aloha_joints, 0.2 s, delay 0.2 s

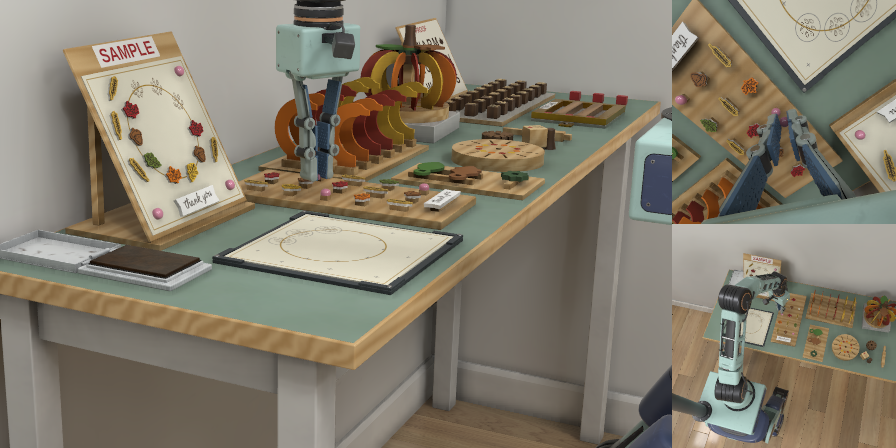R joints -5 42 -15 97 15 43 8, 552 -53 62, 0 0 -100, 42 91 0, 12. Torso joints 334. Base. Camera -104 1221 401, 42 -86 -28, -90 -45 2
[-0.096, 0.736, -0.268, 1.684, 0.259, 0.754, 0.143, 0.09, 0.334, 0.000, 0.000, 0.000]

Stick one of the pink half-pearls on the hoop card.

[-0.265, 0.704, -0.324, 1.804, 0.334, 0.684, 0.470, 0.07, 0.334, 0.000, 0.000, 0.000]
